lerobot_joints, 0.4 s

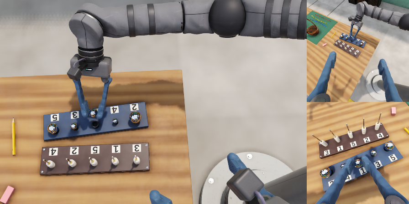R joints 65 12 -47 38 -127 100 -111, 694 -70 72, -4 62 -78, 100 6 0, 24. L joints 82 51 -39 138 -125 112 -9, 411 124 410, 48 -46 -75, -80 -59 -15, 124. Camera 459 202 912, 8 -37 -93, -98 -18 -1
{"right_j1.pos": 64.9, "right_j2.pos": 12.2, "right_j3.pos": -46.8, "right_j4.pos": 38.2, "right_j5.pos": -126.7, "right_j6.pos": 100.3, "right_j7.pos": -110.6, "right_grip.pos": 19, "left_j1.pos": 82.0, "left_j2.pos": 51.0, "left_j3.pos": -39.5, "left_j4.pos": 138.2, "left_j5.pos": -124.9, "left_j6.pos": 112.4, "left_j7.pos": -8.7, "left_grip.pos": 100}

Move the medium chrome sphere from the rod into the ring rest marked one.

{"right_j1.pos": 63.5, "right_j2.pos": 9.0, "right_j3.pos": -46.2, "right_j4.pos": 34.3, "right_j5.pos": -126.8, "right_j6.pos": 96.2, "right_j7.pos": -110.6, "right_grip.pos": 0, "left_j1.pos": 82.0, "left_j2.pos": 51.0, "left_j3.pos": -39.5, "left_j4.pos": 138.2, "left_j5.pos": -124.9, "left_j6.pos": 112.3, "left_j7.pos": -8.7, "left_grip.pos": 100}
